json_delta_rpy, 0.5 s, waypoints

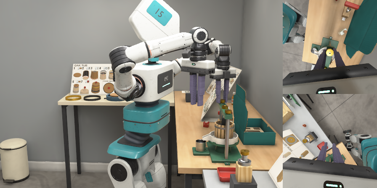R 410 -329 353, 0 -1 -100, -93 38 -1, 22. L 404 140 253, 1 0 -100, 71 71 0, 30. Base. Camera 782 -1582 679, -43 88 -22, 90 44 -1

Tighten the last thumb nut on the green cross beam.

{"right": {"position": {"x": 0.1, "y": -0.3, "z": -0.2}}, "left": {"position": {"x": -0.4, "y": -0.4, "z": -0.1}, "rotation": {"roll": 0.0, "pitch": 0.0, "yaw": -61.3}, "grip": 0.00}}
